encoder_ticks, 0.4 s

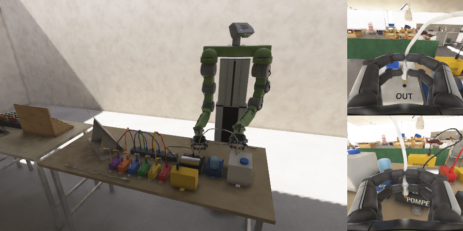R joints 7 -13 -2 93 120 -25 -20, 570 -173 109, 97 22 -5, 22 -98 0, 0, tips 19 -7 129, 18 7 130, -18 12 129, -18 -12 129. L joints -22 -32 66 43 53 28 25, 634 67 194, 100 -3 0, -3 -100 0, 0, tips 19 8 129, 18 -7 131, -18 -11 130, -18 13 129. Torso joints 772. Base. Camera 1729 27 827, -88 -29 -38, -30 95 -3
2127,1904,2023,3104,3416,1767,1816,0,19,-7,129,18,7,130,-18,12,129,-18,-12,129,1796,1684,2804,2536,2651,2362,2337,0,19,8,129,18,-7,131,-18,-11,130,-18,13,129,772,0,0,2048

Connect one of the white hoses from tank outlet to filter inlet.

2127,1904,2023,3104,3416,1767,1816,0,19,9,116,18,-20,108,-18,-14,110,-18,15,110,1797,1703,2773,2533,2635,2365,2357,0,19,-9,117,18,20,108,-18,15,109,-18,-14,110,772,0,0,2048
